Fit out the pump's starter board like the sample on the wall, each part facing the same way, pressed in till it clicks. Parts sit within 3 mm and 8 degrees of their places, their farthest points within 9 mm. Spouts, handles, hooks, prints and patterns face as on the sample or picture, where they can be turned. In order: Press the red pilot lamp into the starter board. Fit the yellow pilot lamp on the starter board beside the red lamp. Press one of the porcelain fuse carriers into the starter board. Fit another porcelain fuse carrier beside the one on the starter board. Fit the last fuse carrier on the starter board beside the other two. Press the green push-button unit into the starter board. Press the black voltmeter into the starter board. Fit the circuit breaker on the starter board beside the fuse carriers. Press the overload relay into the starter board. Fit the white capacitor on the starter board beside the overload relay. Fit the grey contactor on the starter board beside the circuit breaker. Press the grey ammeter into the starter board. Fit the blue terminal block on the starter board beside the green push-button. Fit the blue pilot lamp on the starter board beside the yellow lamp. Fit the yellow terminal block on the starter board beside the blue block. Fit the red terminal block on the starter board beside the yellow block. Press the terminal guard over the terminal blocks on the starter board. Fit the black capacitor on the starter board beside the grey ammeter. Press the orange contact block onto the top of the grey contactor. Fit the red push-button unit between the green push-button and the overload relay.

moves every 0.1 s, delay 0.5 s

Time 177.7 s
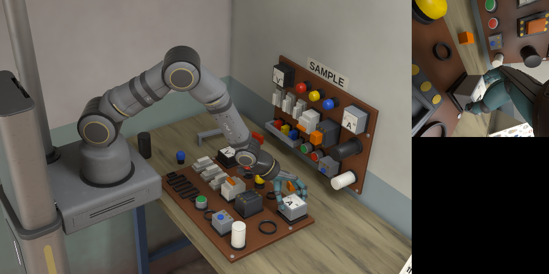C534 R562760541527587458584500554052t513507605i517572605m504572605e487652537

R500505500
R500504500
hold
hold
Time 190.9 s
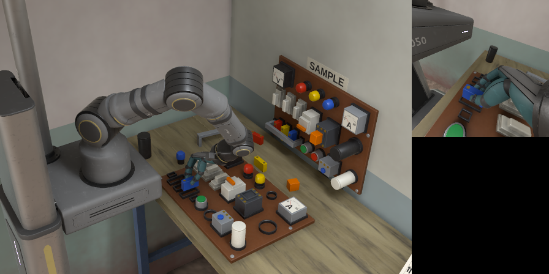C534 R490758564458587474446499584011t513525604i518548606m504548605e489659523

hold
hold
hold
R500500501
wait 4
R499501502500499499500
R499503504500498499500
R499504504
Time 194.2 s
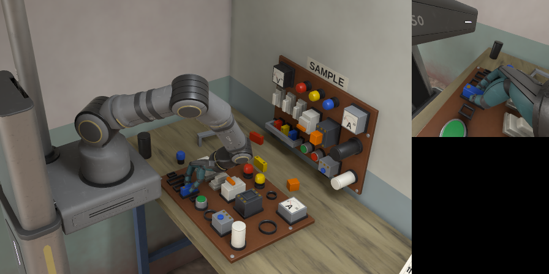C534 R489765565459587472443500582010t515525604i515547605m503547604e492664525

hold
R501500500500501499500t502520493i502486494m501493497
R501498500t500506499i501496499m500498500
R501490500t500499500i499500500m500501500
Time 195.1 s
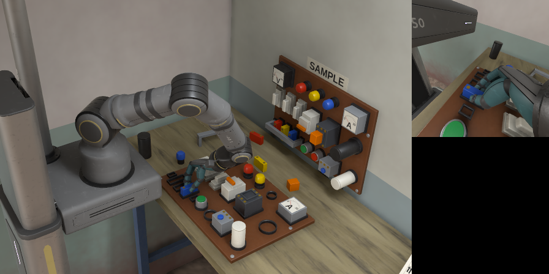C534 R489764565459587472444500583012t513524604i517548605m502548605e491663525

R490494542508500487500t499486501i502518501m501514501
R490496544509501487500i502514500m501515500
R490498544510501487500t500494500m501510500
R490499544510501487500
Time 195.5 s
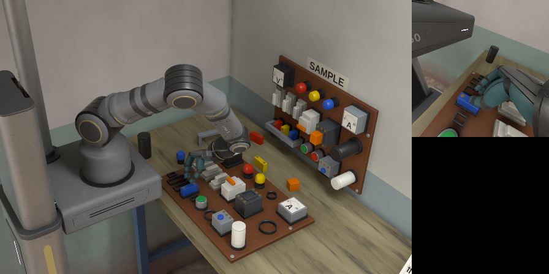C534 R488757569463589475445500583016t514522604i515550605m502550604e488657525

R490501544509501486500i501502500
R490502543509501486500i501501500
R490504541509501487500
R491506537508500489500
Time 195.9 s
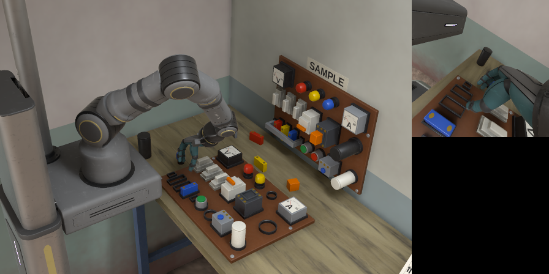C534 R485755586478596485445501584048t513508605i517569605m503569605e485652528

R494510526505500493500
R497511514
R499508505
R500504501
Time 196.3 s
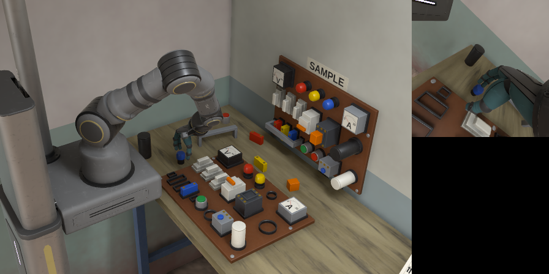C534 R483756599492600494446501584050t513508605i518571605m503571605e486651531

hold
hold
hold
R501506499t500505500i500495500m500495500
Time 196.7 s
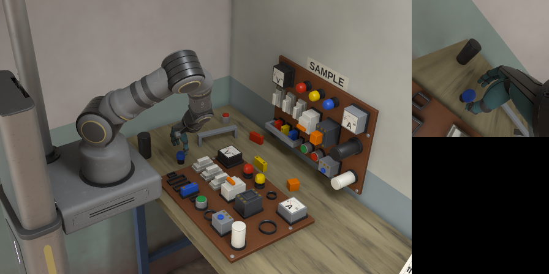C534 R481759608500600500446501584050t513508605i518571605m503571605e488654536

R500513499
R500517499i500495500m500495500
R500517500t500504500i500495500m500495500
R500512500t500504500i500495500m500495500
R501507500t500504500i500495500m500495500
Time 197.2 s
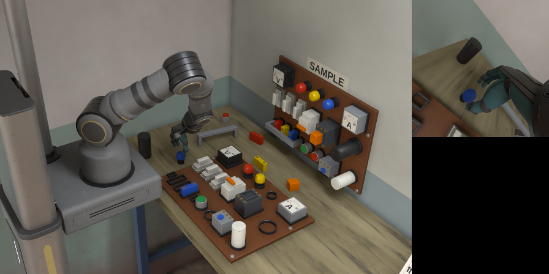C534 R481759608500600500446500584050t513508605i518571605m503571605e488654536

Rt500504500i500495500m500495500
Rt500504500i500495500m500495500
R500500500t500505500i500495500m500495500
Rt500505500i500495500m500495500
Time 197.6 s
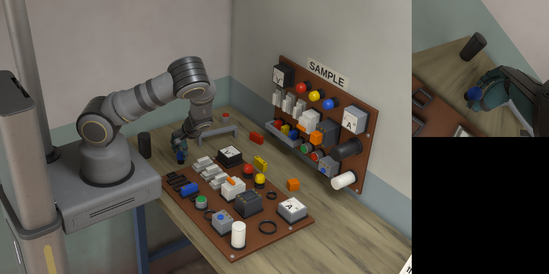C534 R480765608500600500446500584036t513514605i518563605m503563605e491659537

Rt499500500i500501500m500495500
Rt500511498i500494499m500497499
Rt502522493i499487496m500495497
Rt503530489i499482494m501492496
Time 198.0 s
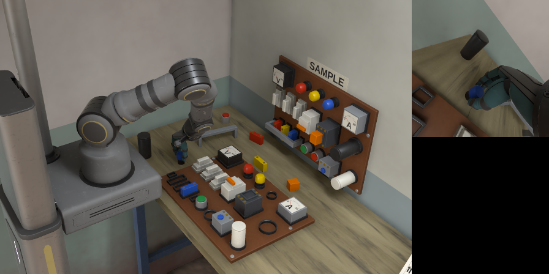C534 R481766608500600500446500584027t513518605i518558605m503557605e492659537

Rm501491496
Ri499481493m501489496
R500496500
R500490499
R500480499500501500500
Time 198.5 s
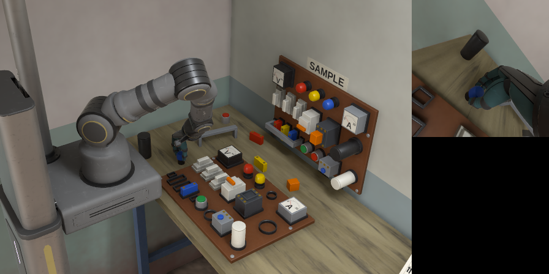C534 R481766608500600500446500584024t513520605i518556605m503556605e492659537

R502470498500502500500
R510465493500506500500
R521466486500511500500
R533472478500517500500
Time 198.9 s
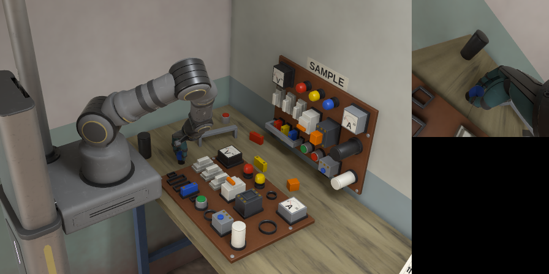C534 R481766608500600500446500584022t513521604i517556605m504556605e491658537

R541479473501521500500
R545484470501522500500
R547488469500523500500
R547490468500523500500
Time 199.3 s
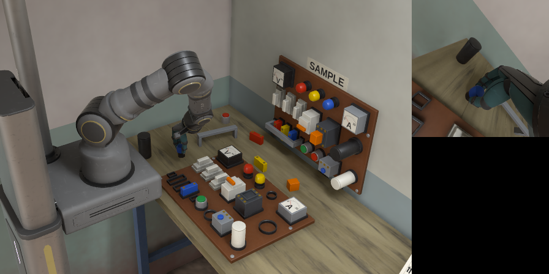C534 R482756607501600500450501586022t513521604i517556605m504556605e485650532

R548493468500523500500
R548495468500523500500
R548496468500523500500
R548497468500523500500
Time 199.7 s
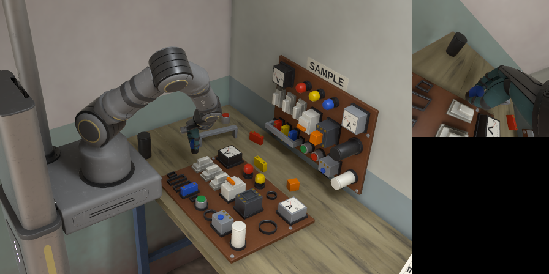C534 R496748598501600500472500596022t513521604i517556605m504556605e479646523

R548498468500523500500
R548500468500523500500
R548501469500523500500
R547503469500523500500
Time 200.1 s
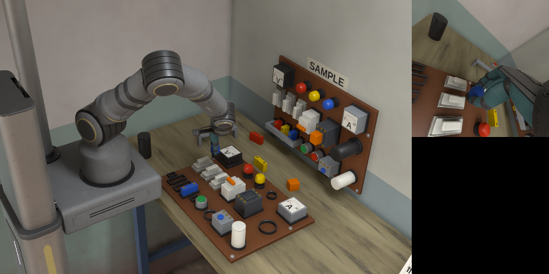C534 R510746588500600500495500600022t513521604i517556605m504556605e477646519

R547505469500523499500
R544509470500521499500
R539512474499517499500
R529518481499512500500
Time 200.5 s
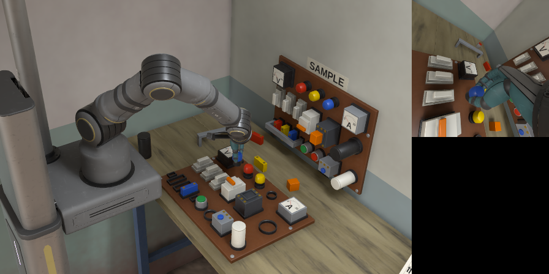C534 R527746577500600500523500597022t513521604i517556605m504556605e476647516

R517525489
R507527496500503500500
R502523499
R501514500
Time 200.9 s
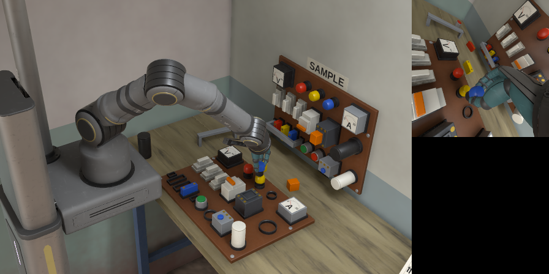C534 R545748565500600501550499586022t513521604i517556605m504556605e480651515

R500507500
hold
hold
hold
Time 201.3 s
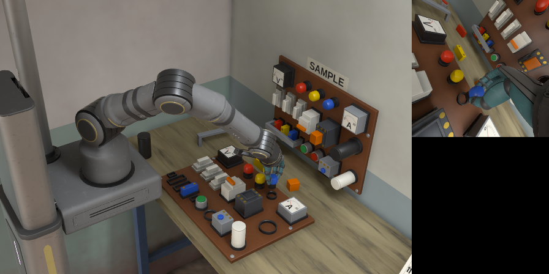C534 R550755561500600500557500582022t513521604i517556605m504556605e484656515

R500500501
R500502502499500501500
R501504503499500502500
R501505502t501528490m500489496
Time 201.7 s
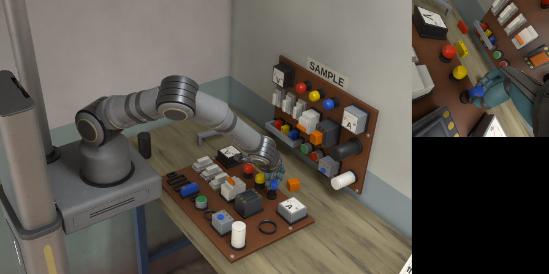C534 R551759561500600500557500582022t513521604i517556605m504556605e485659514

R501506501
R500506501
R500506501
R500506500
R500507500
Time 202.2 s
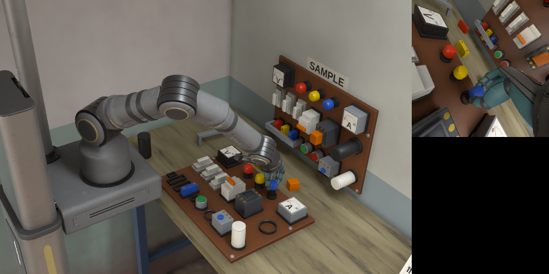C534 R551760562499600499557502582022t513521604i517556605m503556605e486659516

R500507500
R500506500
R500507500
R500509500
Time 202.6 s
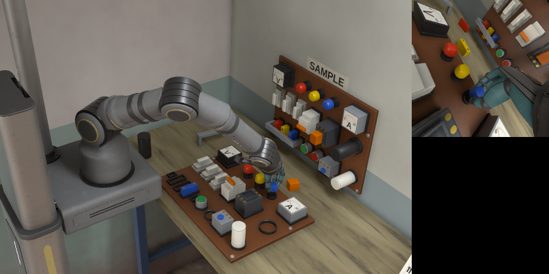C534 R551761562498600499557502582022t512521605i517556605m503556605e487660516

R500511500
R500513500
R500515500t504529489m501490497
R500516500
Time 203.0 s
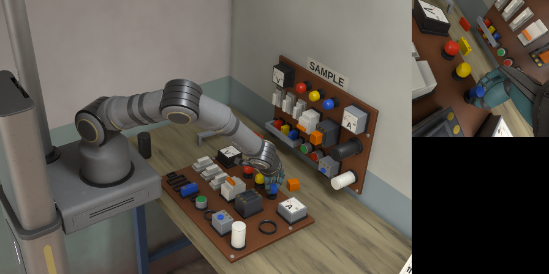C534 R551763562499600499557501582022t512520605i517556605m503555605e487662515

R500518500
R502501501500500500500
R501501500500500501500
hold
